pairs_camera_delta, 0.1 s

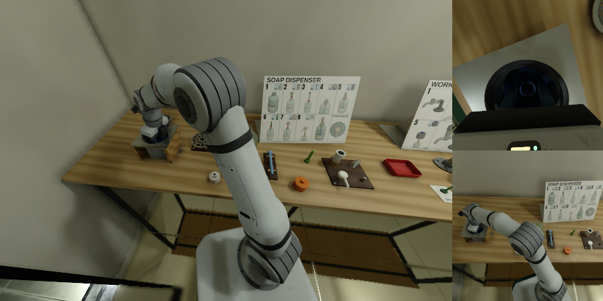R -301 -34 687, -14 63 76, 37 -68 63, 42. Camera 524, 0 -68 -73

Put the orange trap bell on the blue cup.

position x=+0 y=-9 z=-11
